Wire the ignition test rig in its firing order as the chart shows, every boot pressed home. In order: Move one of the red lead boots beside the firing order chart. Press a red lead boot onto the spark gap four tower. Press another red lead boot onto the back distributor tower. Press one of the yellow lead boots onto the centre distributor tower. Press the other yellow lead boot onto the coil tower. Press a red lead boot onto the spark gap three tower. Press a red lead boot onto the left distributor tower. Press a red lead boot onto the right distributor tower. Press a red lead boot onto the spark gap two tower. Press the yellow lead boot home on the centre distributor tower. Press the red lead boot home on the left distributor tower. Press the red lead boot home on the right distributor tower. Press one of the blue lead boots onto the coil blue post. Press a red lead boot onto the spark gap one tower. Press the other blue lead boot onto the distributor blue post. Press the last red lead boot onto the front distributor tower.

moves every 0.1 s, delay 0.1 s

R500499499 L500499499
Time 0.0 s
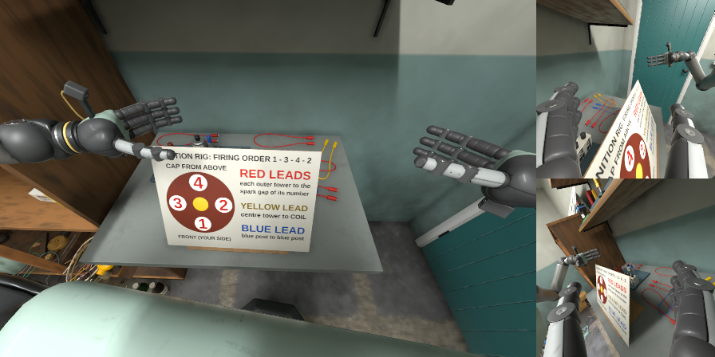C550 R570555311423507564562534571126t500425645i523574647m500574647r477574647e629600207 L450559331597507524524499403126t500576645i523426647m500426647r477426647e370597251 E509551

L500500499
R500497499
R500495499e500496500 Le501497498
R500493498e499493499 Le501494496
R500491498e499491499 Le502493495
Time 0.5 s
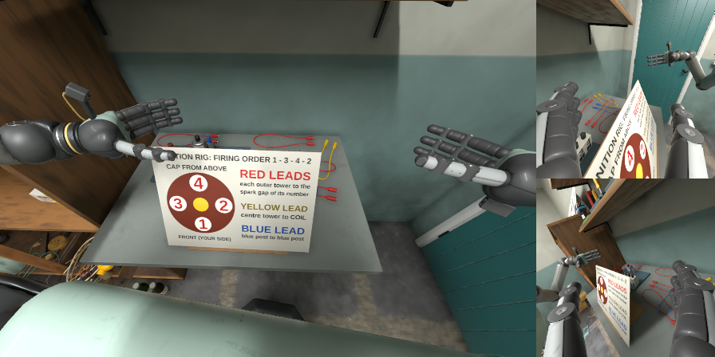C550 R570555311423507564562534571126t500425645i523574647m500574647r477574647e629600207 L450561331597507524524499403126t500576645i523426647m500426647r477426647e370597250 E509551

R500489498e500489500 Le502493495
R500487499e500487500 Le502491495
R500486499e500485500 Le502489494
R500484499e500484500 Le502487492
